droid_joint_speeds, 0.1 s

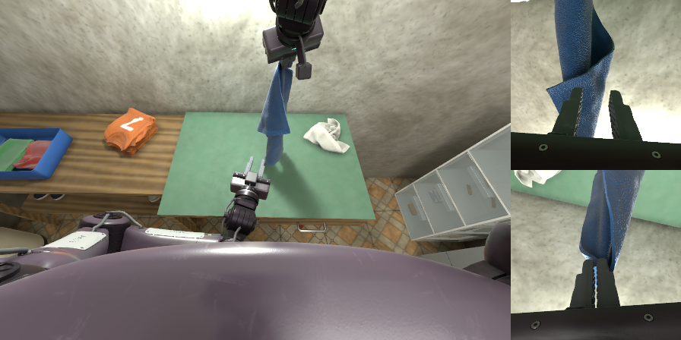R joints 127 21 -109 95 -75 0 147, 598 -80 494, 55 -6 -83, -20 96 -20, 2. L joints 28 26 -100 107 79 -31 13, 455 -6 247, 96 -21 -17, 22 97 7, 28. Torso joints 844. Base. Head 0 60. Camera 122 0 778, 50 0 -87, 0 -100 0

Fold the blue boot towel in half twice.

[0.09, -0.26, -0.14, -0.16, -0.08, 0.14, 0.23, 1.00, 0.00, 0.00, 0.00, -0.01, 0.00, 0.01, 0.01, 0.75, 0.005, 0.000, 0.000, 0.00, 0.00, 0.00]
